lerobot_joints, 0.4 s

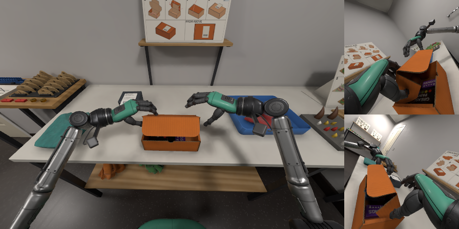R joints 20 25 0 121 79 -71 -34, 478 -98 169, 25 53 -81, 41 70 58, 87, tips 17 -6 125, 21 97 126, 4 96 126, -12 98 122, -27 95 107. L joints 15 30 -4 114 97 -58 -55, 484 91 139, 29 -66 -70, -28 64 -72, 47, tips 14 -16 124, 21 -79 126, 4 -78 125, -12 -73 122, -28 -74 110. Torso joints 218. Base. Head 0 35. Camera 155 0 472, 73 0 -69, 0 -100 0
{"right_j1.pos": 20.5, "right_j2.pos": 24.8, "right_j3.pos": -0.4, "right_j4.pos": 120.9, "right_j5.pos": 78.6, "right_j6.pos": -70.7, "right_j7.pos": -33.8, "right_grip.pos": 91, "right_thumb_x.pos": 16.6, "right_thumb_y.pos": -5.6, "right_thumb_z.pos": 124.6, "right_index_x.pos": 20.9, "right_index_y.pos": 96.9, "right_index_z.pos": 126.0, "right_middle_x.pos": 4.4, "right_middle_y.pos": 96.3, "right_middle_z.pos": 125.6, "right_ring_x.pos": -12.3, "right_ring_y.pos": 97.6, "right_ring_z.pos": 122.0, "right_little_x.pos": -27.3, "right_little_y.pos": 94.9, "right_little_z.pos": 107.1, "left_j1.pos": 15.5, "left_j2.pos": 29.9, "left_j3.pos": -4.3, "left_j4.pos": 114.0, "left_j5.pos": 96.5, "left_j6.pos": -58.0, "left_j7.pos": -54.5, "left_grip.pos": 49, "left_thumb_x.pos": 13.9, "left_thumb_y.pos": -16.0, "left_thumb_z.pos": 123.9, "left_index_x.pos": 21.1, "left_index_y.pos": -79.2, "left_index_z.pos": 125.5, "left_middle_x.pos": 4.2, "left_middle_y.pos": -77.5, "left_middle_z.pos": 125.3, "left_ring_x.pos": -12.2, "left_ring_y.pos": -72.6, "left_ring_z.pos": 121.8, "left_little_x.pos": -27.5, "left_little_y.pos": -74.4, "left_little_z.pos": 109.7, "t1.pos": 217.9, "forward.pos": 0.0, "left.pos": 0.0, "turn_left.pos": 0.0, "pan.pos": 0.1, "tilt.pos": 34.5}

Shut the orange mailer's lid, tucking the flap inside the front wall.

{"right_j1.pos": 40.8, "right_j2.pos": 29.1, "right_j3.pos": -17.0, "right_j4.pos": 123.3, "right_j5.pos": 56.4, "right_j6.pos": -91.4, "right_j7.pos": 1.9, "right_grip.pos": 100, "right_thumb_x.pos": 16.4, "right_thumb_y.pos": -12.9, "right_thumb_z.pos": 123.2, "right_index_x.pos": 20.9, "right_index_y.pos": 106.1, "right_index_z.pos": 123.9, "right_middle_x.pos": 4.4, "right_middle_y.pos": 105.9, "right_middle_z.pos": 125.5, "right_ring_x.pos": -12.3, "right_ring_y.pos": 106.0, "right_ring_z.pos": 121.9, "right_little_x.pos": -28.3, "right_little_y.pos": 105.0, "right_little_z.pos": 101.8, "left_j1.pos": 15.6, "left_j2.pos": 29.8, "left_j3.pos": -4.4, "left_j4.pos": 113.9, "left_j5.pos": 96.4, "left_j6.pos": -58.0, "left_j7.pos": -54.6, "left_grip.pos": 48, "left_thumb_x.pos": 14.9, "left_thumb_y.pos": -16.7, "left_thumb_z.pos": 124.4, "left_index_x.pos": 21.1, "left_index_y.pos": -76.5, "left_index_z.pos": 125.4, "left_middle_x.pos": 4.2, "left_middle_y.pos": -77.6, "left_middle_z.pos": 125.3, "left_ring_x.pos": -12.2, "left_ring_y.pos": -72.4, "left_ring_z.pos": 121.8, "left_little_x.pos": -27.5, "left_little_y.pos": -74.3, "left_little_z.pos": 109.7, "t1.pos": 217.8, "forward.pos": 0.0, "left.pos": 0.0, "turn_left.pos": 0.0, "pan.pos": 0.0, "tilt.pos": 34.5}
